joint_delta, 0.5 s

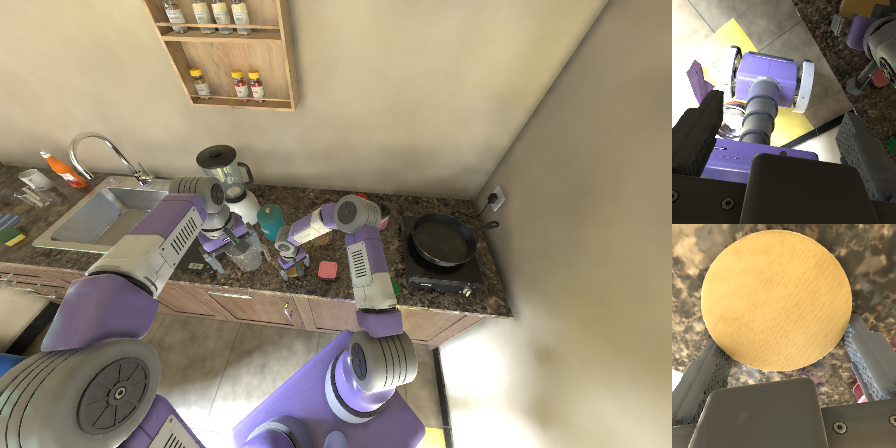R joints 26 54 28 100 115 -47 -136, 476 -191 22, 0 0 -100, 0 -100 0, 94. L joints -39 32 -4 80 -14 80 39, 428 -38 360, 0 0 -100, 0 -100 0, 94. Torso joints 352. Camera 29 -47 875, 49 -39 -78, -63 -78 0

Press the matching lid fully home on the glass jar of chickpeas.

R508452523509543470481492 L500499500500500501500500
